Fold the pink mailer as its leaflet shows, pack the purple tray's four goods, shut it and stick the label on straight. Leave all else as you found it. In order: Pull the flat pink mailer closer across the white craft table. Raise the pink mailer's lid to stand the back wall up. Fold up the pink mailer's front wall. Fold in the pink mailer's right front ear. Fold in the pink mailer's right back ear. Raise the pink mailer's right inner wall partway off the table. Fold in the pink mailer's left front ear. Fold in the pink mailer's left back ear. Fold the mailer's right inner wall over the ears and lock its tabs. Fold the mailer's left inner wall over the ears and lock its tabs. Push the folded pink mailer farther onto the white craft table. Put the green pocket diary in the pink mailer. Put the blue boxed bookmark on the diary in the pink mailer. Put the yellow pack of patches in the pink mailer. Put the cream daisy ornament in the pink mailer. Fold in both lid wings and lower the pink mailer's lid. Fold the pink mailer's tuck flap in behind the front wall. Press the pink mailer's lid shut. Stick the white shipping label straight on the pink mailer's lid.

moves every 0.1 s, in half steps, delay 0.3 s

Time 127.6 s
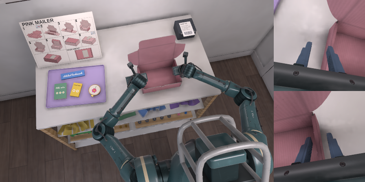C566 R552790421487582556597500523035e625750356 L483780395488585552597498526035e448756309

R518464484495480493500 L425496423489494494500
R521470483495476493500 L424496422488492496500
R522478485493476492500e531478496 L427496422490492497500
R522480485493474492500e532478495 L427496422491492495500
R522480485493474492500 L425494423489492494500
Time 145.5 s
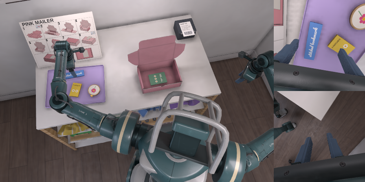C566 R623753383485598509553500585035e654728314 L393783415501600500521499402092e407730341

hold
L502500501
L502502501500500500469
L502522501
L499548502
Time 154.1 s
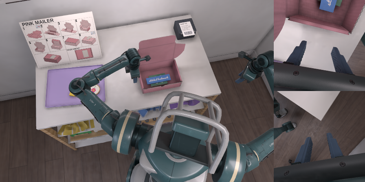C566 R623753383485598509553500585035e654728314 L481779398500600500524500403059e417736356

L411502494500466500500
L414502493500464500500
L414504493500462500500
L414502493500462500500
L414502493500464500500
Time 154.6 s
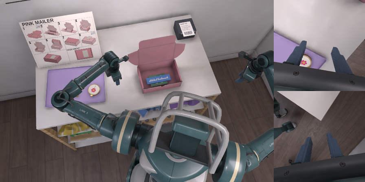C566 R623753383485598509553500585035e654728314 L456780395500600500549500413059e405728337

L415502494500464500500
L415504494499464502500
L414504493499464502500
L414502493500464500500
L414502493502462501500
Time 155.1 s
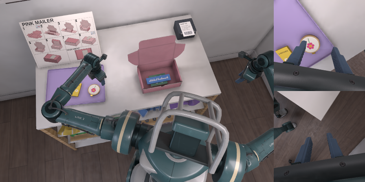C566 R623753383485598509553500585035e654728314 L433780394500600500576500434059e402721324

L417502493502464501500
L417502493500464500500
L420510495500466500500
L435534495500472500500
L454544497499480502500
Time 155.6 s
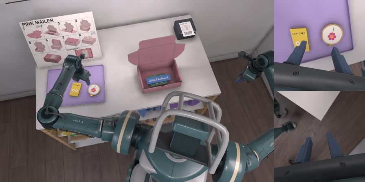C566 R623753383485598509553500585035e654728314 L409781392500600500593500464059e401717318

L478526498
L494508501502498501500
hold
hold
L500498500
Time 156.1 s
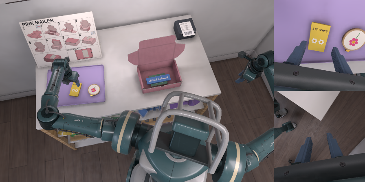C566 R623753383485598509553500585035e654728314 L397788392500600499598500482059e401717318

hold
L502498501
L502498501
hold
hold
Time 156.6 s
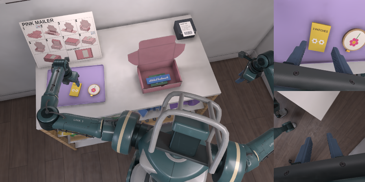C566 R623753383485598509553500585035e654728314 L397788392500600500598500482059e401717318

L497526500500498500523
L496552499500496500500
L496564499
L497562500500496500500
L500546500
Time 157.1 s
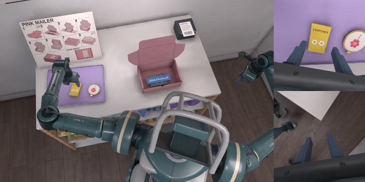C566 R623753383485598509553500585035e654728314 L396793392500600500599500483067e401718319

L501530498
L498520499
L498518499
hold
hold
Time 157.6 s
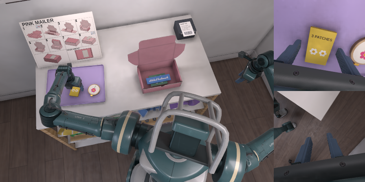C566 R623753383485598509553500585035e654728314 L396804392500600500599500485082e401720322

hold
hold
L502502501
L502504501
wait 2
L500502500500500500465
L500500500
L500500500
hold
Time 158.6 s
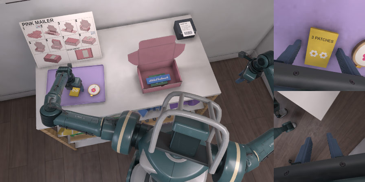C566 R623753383485598509553500585035e654728314 L396806392500600500599500485081e401720323

hold
hold
hold
hold
L500466500500500500490
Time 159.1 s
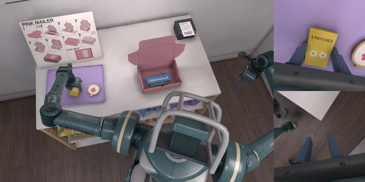C566 R623753383485598509553500585035e654728314 L396806392500600500599500485053e401720323

L503432500500502500500
L517418501500510500500e496494479
L536428503500518500500
L555452505499526502500
L569478503497534500500
L576490504498538499500
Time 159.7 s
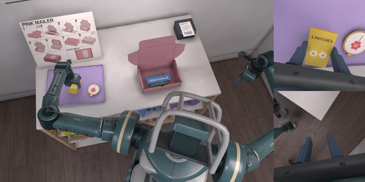C566 R623753383485598509553500585035e654728314 L400790392500600501598500478052e401718318

L576490504501538498500
L573490504500536500500
L575490505500536500500
L576492504498538499500
L576490504498538499500
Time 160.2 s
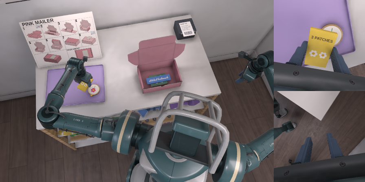C566 R623753383485598509553500585035e654728314 L419786393499600500585501447052e401719320

L576490504500536500500
L576490504500536500500
L575490505500538500500
L575492505498538499500
L576492504498536499500
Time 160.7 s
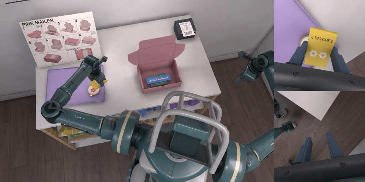C566 R623753383485598509553500585035e654728314 L440783393499600500562501421052e402723328

L580490505500536500500
L588490511501534498500
L599492514501530498500
L602496519500520500500
L601498524500510500500e561530584
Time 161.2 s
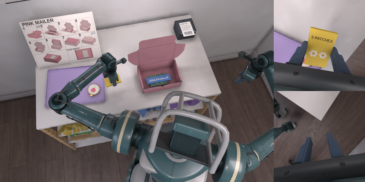C566 R623753383485598509553500585035e654728314 L462780395500600500532500405052e408730342

L603498528
L603500528501502498500
L603502528
L600500528
L600500528
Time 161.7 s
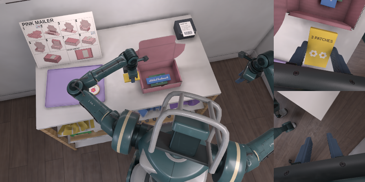C566 R623753383485598509553500585035e654728314 L490780400500600500521500402052e425739364

L600502528
L599508527
L585520524
L553546514e547514514
L519568505e511522499
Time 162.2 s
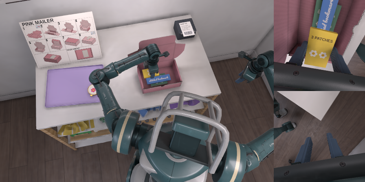C566 R623753383485598509553500585035e654728314 L517780408500600500521500402052e449742378

L502576501
L497568500
L499552502500500500500
L500534500
L501516498
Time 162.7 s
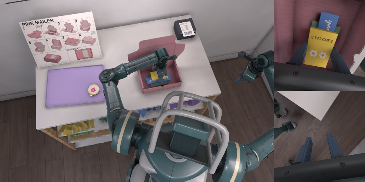C566 R623753383485598509553500585035e654728314 L524796409500600500521500402052e455748379

L500504500
hold
hold
L500500500
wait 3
L500500500500500500518
hold
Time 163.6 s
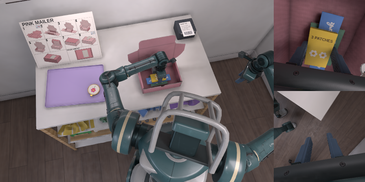C566 R623753383485598509553500585035e654728314 L524800409500600500521500402052e455750378

hold
hold
L500484500
L500446500
L494414498
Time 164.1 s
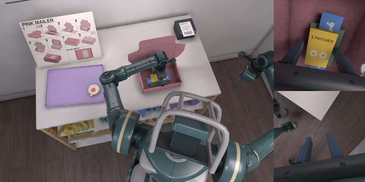C566 R623753383485598509553500585035e654728314 L524800409500600500521500402070e455750378

L477406494
L451422487
L425456479
L409484474
L401496470
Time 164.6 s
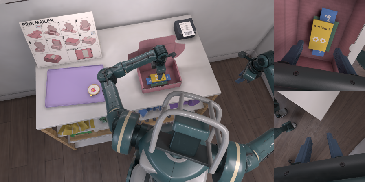C566 R623753383485598509553500585035e654728314 L519781408500600501521500402070e451743379

L401500470499500502500
L398500471
L400502472499498502500
L397502475497496500500
L399502476498492499500
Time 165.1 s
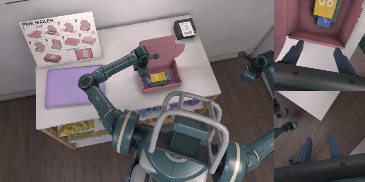C566 R623753383485598509553500585035e654728314 L493779401500600501521501402070e428740366

L396502480500484500500
L398502484499478502500
L397504485499474502500
L396504487500470500500
L397504488500470500500
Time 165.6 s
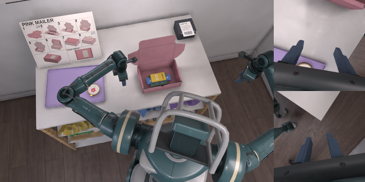C566 R623753383485598509553500585035e654728314 L465780395500600500532500405070e409732345

L397504488500470500500
L397506488500468500500
L405514489500472500500e490478451
L421534491500478503500
L447544494502484501500
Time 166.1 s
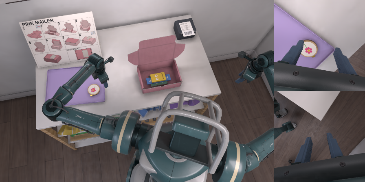C566 R623753383485598509553500585035e654728314 L437781392501600500558500418070e402721325

L475528496
L493506499
L500500500499500502500
hold
hold
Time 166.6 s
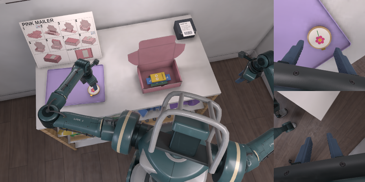C566 R623753383485598509553500585035e654728314 L424788391500600500567500426070e401719320

L500526500500500500529
L500552500
L499564502
L499560502
L500546500
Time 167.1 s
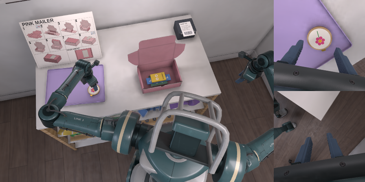C566 R623753383485598509553500585035e654728314 L424793391500600500567500426081e401720322

L501530498
L500522500
L500518500
L500510500
hold
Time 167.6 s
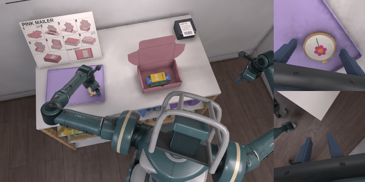C566 R623753383485598509553500585035e654728314 L424805391500600500567500426099e402721325

hold
L500502500500500500465
L500500500
hold
hold
hold
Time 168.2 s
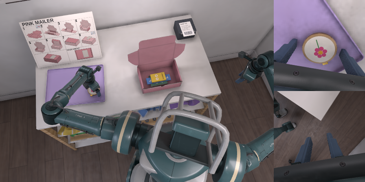C566 R623753383485598509553500585035e654728314 L424806391500600500567500426089e402722325

hold
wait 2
L500466500
L503430500
L522416502500508500500
L546422506500518500500
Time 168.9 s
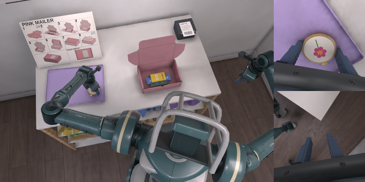C566 R623753383485598509553500585035e654728314 L424805391500600499567500426073e402721324

L575444508500528500500
L595468509500534500500
L605478509500536500500
L604478510498536499500
L604478510498534499500
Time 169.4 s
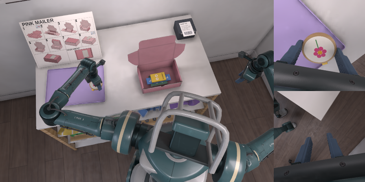C566 R623753383485598509553500585035e654728314 L437786392500600500555500416073e402722327

L604482513500530500500
L608486519500524500500
L608492521500516500500e555532589
L605496524500508500500e563528585
L605498529e571528581
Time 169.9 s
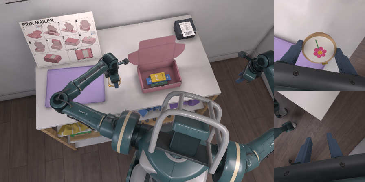C566 R623753383485598509553500585035e654728314 L465780395500600500527500404073e411733347

L603502528
L605500529
L605500529
L603500528
L602502529
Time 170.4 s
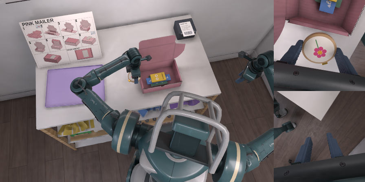C566 R623753383485598509553500585035e654728314 L494780401499600499521500402073e431740369

L599508527
L571532520
L540558511
L515572504
L504570501e496524492
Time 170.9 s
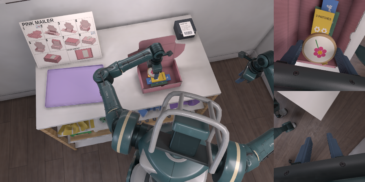C566 R623753383485598509553500585035e654728314 L521781408499600499521499402073e454743380

L499552502
L497536500
hold
L500506500
hold
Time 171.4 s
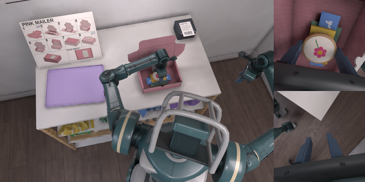C566 R623753383485598509553500585035e654728314 L524797409500600500522500402073e455749379

hold
L500500500
hold
hold
hold
L500500500
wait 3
L500500500500500500518
hold
hold
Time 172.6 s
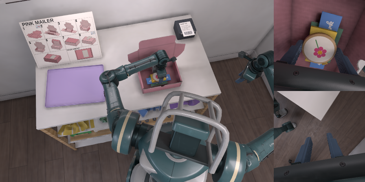C566 R623753383485598509553500585035e654728314 L524798409500600500522500402073e456749379

hold
L500490500
L500456500
L494422498
L474412487
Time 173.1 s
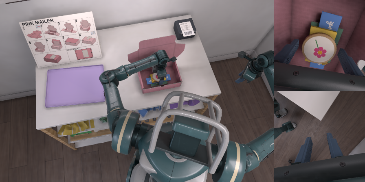C566 R623753383485598509553500585035e654728314 L524797409500600500522500402091e456749379

L450422479e454454494
L428448469500500500500e423456478
L411472461e410470462
L407482457
L407480460498502499500
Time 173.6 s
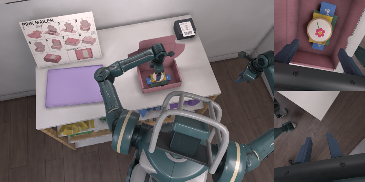C566 R623753383485598509553500585035e654728314 L514778405500600501521501402091e446739377

L409468467499508494500
L413454478499514492500
L423440488500518487500
L430428496500522484500
L436422500501524483500
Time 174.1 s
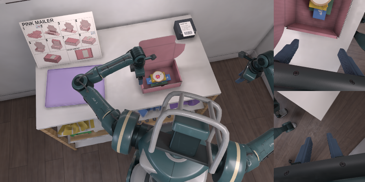C566 R623753383485598509553500585035e654728314 L490770396504600501516500401091e423734362

L445428502502524484500
L468458502502514491500
L489486501
hold
hold
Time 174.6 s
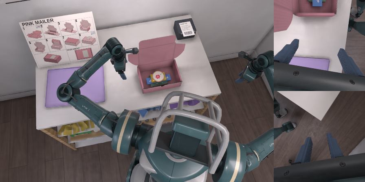C566 R622753383485598509553500585035e654728314 L474752396518598500497501400091e413728351

B500500501
L500500500 B501497509
B502493522
B504489537
B506486550
B507482561
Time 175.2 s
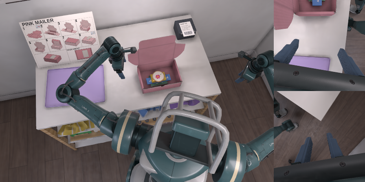C566 R621753385485598509552500586035e654728317 L473752395517598500499500400091e412728347

B508480568
B508479572
B509479573
B508480570
B508481564
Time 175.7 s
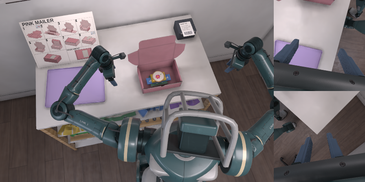C566 R607753403483598505532500595035e652728346 L459752382517598504520501402091e410728321

B506484555
B505487545
B503491531
B502496516
hold
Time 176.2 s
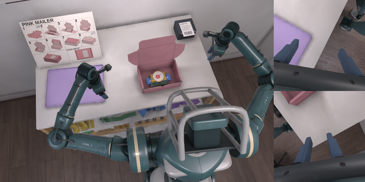C566 R586753420483598501509500600035e644728374 L447752364515598508543501410091e413728294

hold
hold
hold
hold
R498502503500498500508 L502502507500500500460
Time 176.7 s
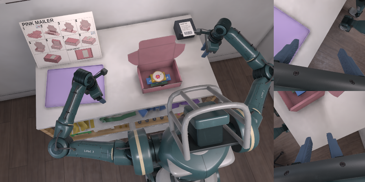C566 R581753422483598501505500600035e642728377 L445752361515598508546500411091e414728291

R488508519497492500500 L516506538498504499460
R476514534496488502500 L530510572498510499460
R470518545496484502500 L535514591497512498464
R470518545496482502500 L535514591497510498500
R468516544496482502500 L536512590500510497500e532500592
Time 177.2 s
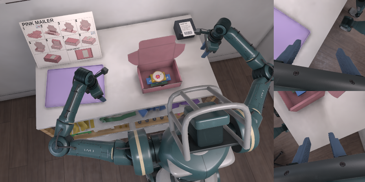C566 R579754425482598499501501600043e638728379 L448753366516598507544500410073e415730301

R469518542496484502500 L536512590500512497500e536486584
R469516542497484500500 L535512591498512499500e542488582
R469516542497484500500 L537514592498510499500e550490582
R466518530497488500500 L537514592500510497500
R464520513499492502500 L535514591500512497500
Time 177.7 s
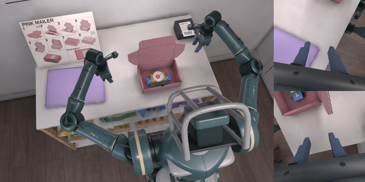C566 R571759437481598492485506599043e623727385 L458756391519598503534496406042e425729325

R466516501 L536512590500512497500
R470514496 L540514588498510499500
R472508493 L545518569500506500500
R473504492 L551520545503504500500
R473502492 L547518524503502500500
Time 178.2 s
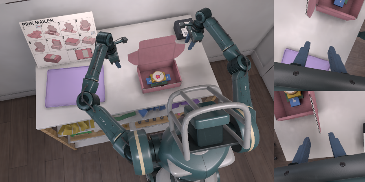C566 R563764442481598489477507597043e611727387 L468760415522598498524493403042e444727347

R475502493 L546514516
R478502495 L541508512
R478502495 L538504510
R485502496 L522502505
L509500502
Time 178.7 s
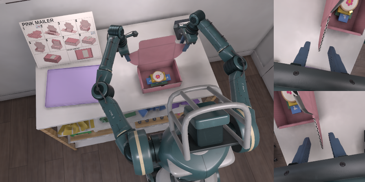C566 R556765440481598489477507597043e608728387 L481764424522598498522493403042e455727354

hold
hold
R500500500500500500460 L500500500500500500460
R500500500500500500460 L500500500500500500460
R500500500500500500462 L500500500500500500460
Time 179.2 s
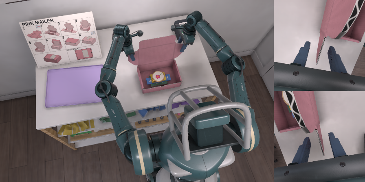C566 R553765440481598489477507597043e607728387 L485764425522598498522493403042e457728355

hold
hold
hold
hold
hold
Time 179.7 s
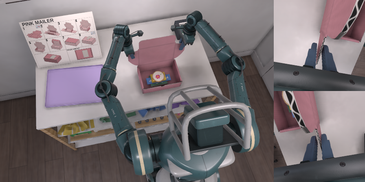C566 R553765440481598489477507597003e607728387 L485764425522598498522493403004e457728355

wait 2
R501500496501516498500 L501500496499484502500
R502498491501532498500 L502500491500468503500e476502489
R501498488502538497500 L504500488500462503500e473502486
R500498487502538497500e527500498 L504500488500462503500
R500500487501540498500 L506500489500462503500
